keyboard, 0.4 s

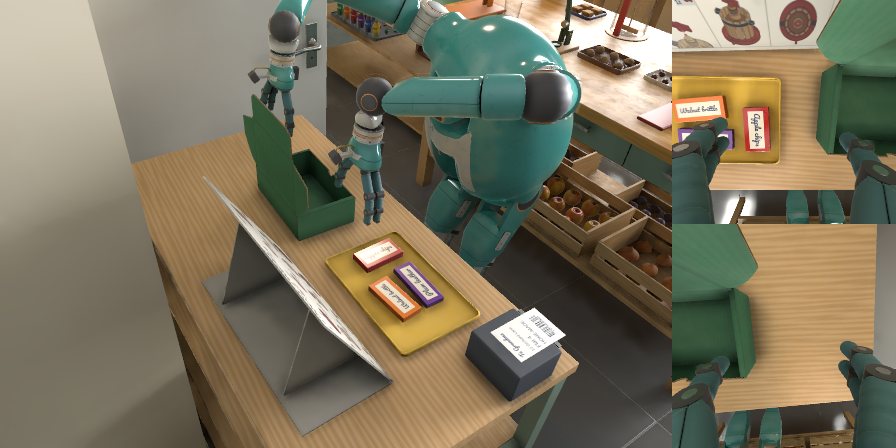R -136 741 1275, -11 99 -5, -49 -1 87, 122, tips 0 -70 146, 12 69 148, -12 69 147. L 55 742 943, -12 99 -7, -49 0 87, 123, tips 0 71 146, 12 -69 147, -12 -69 147. Base. Camera 888, 1 65 76, 100 -2 0

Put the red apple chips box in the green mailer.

R> x29 thumb 0 7 -1 index 0 -11 0 middle 0 -12 0 L> d41 f32 s30 i3 q3 l5 x33 thumb 0 -8 0 index 0 14 0 middle 0 14 0
